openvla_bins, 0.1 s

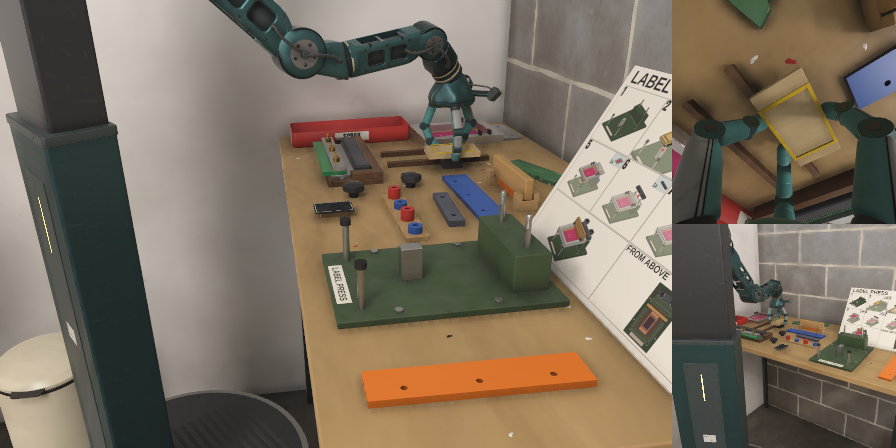R 249 -169 1326, 4 92 39, -84 25 -49, 57, tips 0 -28 150, 48 28 152, -23 13 150. Base. Camera 412, -4 -92 -39

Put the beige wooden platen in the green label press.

128 119 123 131 132 118 73 128 128 128 128 128 128 128 128 128 128 128 128
